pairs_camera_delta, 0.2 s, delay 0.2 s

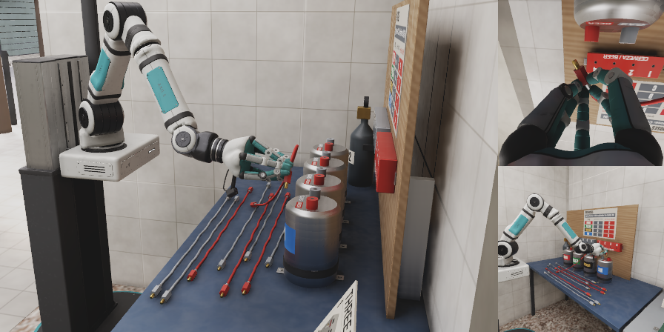R 83 3 1127, 93 25 -28, 33 -90 30, 9, tips 0 -8 150, 25 -6 146, 15 15 147, 1 8 150, -4 0 149. Base. Camera 635, 0 -96 -29

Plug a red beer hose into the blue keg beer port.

position x=+51 y=+14 z=-6 rotation rx=+15.4 ry=+10.0 rz=-5.8 grip=+26 thumb thumb_x=+0 thumb_y=+31 thumb_z=-22 index index_x=-30 index_y=+8 index_z=-19 middle middle_x=-25 middle_y=-28 middle_z=-25 ring ring_x=+20 ring_y=-37 ring_z=-31 little little_x=+39 little_y=+11 little_z=-32
